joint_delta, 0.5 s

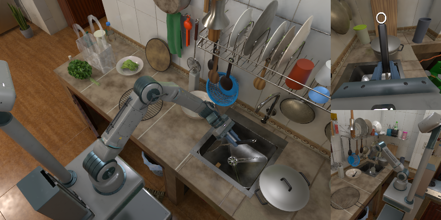R joints 1 49 -24 94 -70 45 130, 589 -364 980, 0 -89 -46, -100 0 0, 20. Torso joints 543. Camera -30 -522 2038, 41 43 -81, 67 -74 -5

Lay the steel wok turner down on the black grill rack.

R491472521535485497494480
